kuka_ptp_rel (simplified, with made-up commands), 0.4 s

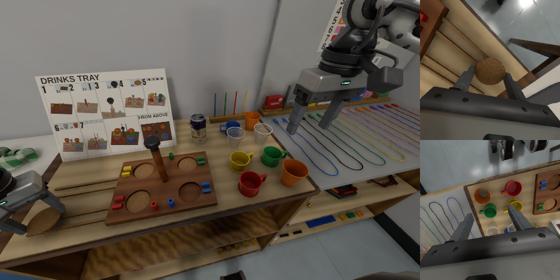R joints 107 71 -82 119 -73 109 -129, 345 -300 242, 0 -1 -100, 0 100 -1, 76. L joints 110 78 -122 117 -92 77 -112, 359 351 59, 0 0 -100, -49 87 0, 64. Torso joints 343. Base. Head -13 41. Camera 122 -18 444, 73 -17 -66, -22 -98 0

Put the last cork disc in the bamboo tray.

R: PTP_REL {A1 0.01, A2 -0.10, A3 0.00, A4 -0.03, A5 0.01, A6 0.02, A7 0.06}
L: PTP_REL {A1 3.44, A2 -0.96, A3 5.29, A4 11.84, A5 3.62, A6 6.27, A7 19.24}
L: GRIP(54.3)
